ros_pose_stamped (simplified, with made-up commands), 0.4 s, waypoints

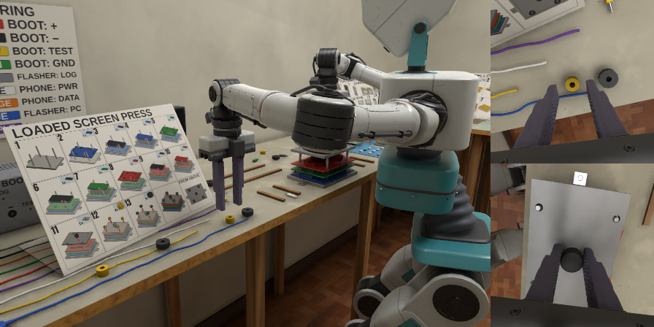R 320 -68 119, 0 0 -100, 94 -34 0, 29. L 436 365 52, 0 0 -100, -42 -91 0, 40. Base. Camera 41 1080 390, 42 -86 -28, -90 -44 -1
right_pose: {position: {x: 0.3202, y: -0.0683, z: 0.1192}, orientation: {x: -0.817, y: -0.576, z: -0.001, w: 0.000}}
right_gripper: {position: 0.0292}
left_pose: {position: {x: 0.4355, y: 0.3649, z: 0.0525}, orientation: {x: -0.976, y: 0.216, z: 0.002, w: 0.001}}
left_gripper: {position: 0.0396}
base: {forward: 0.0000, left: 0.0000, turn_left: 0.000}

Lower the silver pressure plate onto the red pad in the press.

right_pose: {position: {x: 0.3191, y: -0.0687, z: 0.1105}, orientation: {x: -0.817, y: -0.576, z: -0.001, w: 0.000}}
right_gripper: {position: 0.0165}
left_pose: {position: {x: 0.4354, y: 0.3649, z: 0.0525}, orientation: {x: -0.976, y: 0.216, z: 0.002, w: 0.001}}
